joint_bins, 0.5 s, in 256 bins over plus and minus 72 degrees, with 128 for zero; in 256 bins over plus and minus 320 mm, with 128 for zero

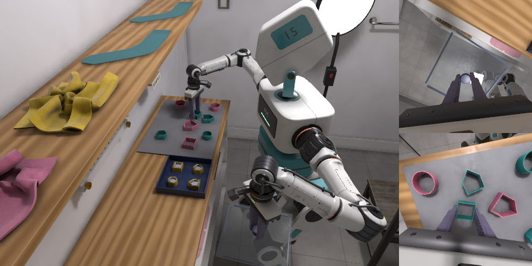R joints 124 86 -125 108 -88 88 60, 376 -460 28, 0 0 -100, 63 77 0, 50. L joints 121 88 -94 114 103 -115 42, 321 440 168, -1 0 -100, 25 -97 0, 29. Torso joints 318. Base. Camera 567 983 985, -12 -79 -60, -99 17 -3

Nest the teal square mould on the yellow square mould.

131 124 135 128 134 137 131 91 128 128 128 128 128 128 128 38 128 128 128 128
